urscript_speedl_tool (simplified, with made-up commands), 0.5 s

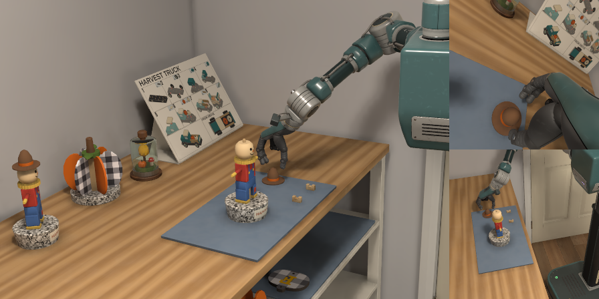R 107 747 1879, 1 100 0, -72 1 70, 53, tips 15 13 124, 24 81 125, 6 81 126, -10 40 66, -21 39 60. Base. Camera 816, -2 35 94, 100 5 0

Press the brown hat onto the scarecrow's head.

speedl(in_tool([-0.003, 0.005, 0.060, 0.00, 0.00, -0.02]), a=5)
rq_move(123)
set_thumb([0.000, 0.006, 0.000])
set_index([0.000, -0.007, 0.000])
set_middle([0.000, -0.006, -0.001])
set_ring([0.000, 0.000, 0.000])
set_little([0.000, 0.000, 0.000])
set_base([0.000, 0.000, 0.000])
